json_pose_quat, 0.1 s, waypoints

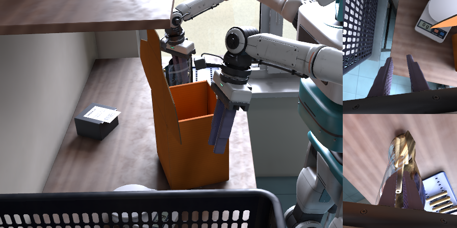R 426 -470 144, -12 -9 -99, 62 -78 0, 13. L 466 212 332, 27 11 -96, 8 -99 -9, 30. Base. Camera 693 1160 1045, -11 -84 -54, -98 17 -6
{"right": {"position": [0.426, -0.470, 0.144], "rotation": [0.024, 0.941, 0.329, -0.072], "gripper": 0.013}, "left": {"position": [0.466, 0.212, 0.332], "rotation": [0.050, -0.988, -0.034, -0.139], "gripper": 0.030}, "base": [0.000, 0.000, 0.000]}

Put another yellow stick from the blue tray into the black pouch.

{"right": {"position": [0.427, -0.469, 0.145], "rotation": [0.024, 0.941, 0.329, -0.070], "gripper": 0.017}, "left": {"position": [0.466, 0.213, 0.332]}}
